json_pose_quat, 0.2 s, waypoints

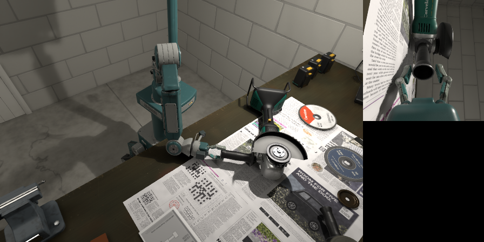R 556 -172 50, 86 52 0, -6 10 99, 49. Base. Camera 803 -683 816, -47 50 -73, 72 69 1
{"arm": {"position": [0.556, -0.172, 0.050], "rotation": [0.383, 0.310, 0.634, 0.596], "gripper": 0.049}, "base": [0.000, 0.000, 0.000]}

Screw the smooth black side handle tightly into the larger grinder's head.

{"arm": {"position": [0.556, -0.173, 0.051], "rotation": [0.382, 0.311, 0.634, 0.596], "gripper": 0.033}}
